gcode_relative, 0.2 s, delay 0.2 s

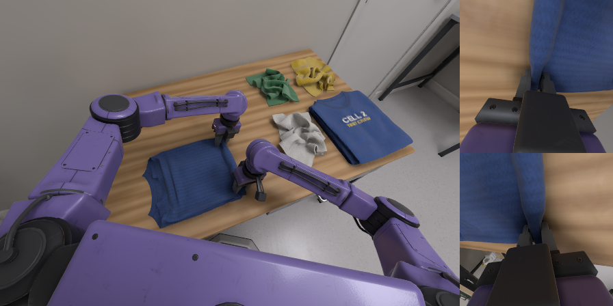R 344 15 838, -14 24 -96, 50 -82 -28, 23. L 524 121 838, -14 23 -96, -51 82 27, 24. Base. Head 10 60. Camera 114 10 1479, 49 9 -87, 18 -98 0

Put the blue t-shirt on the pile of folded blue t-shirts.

T1 G91 G1 X-1.6 Y2.2 Z1.1 A-0.2 B-0.4 C0.0 S11.4
T2 G91 G1 X-0.9 Y2.8 Z1.0 A0.3 B-0.1 C0.0 S11.6
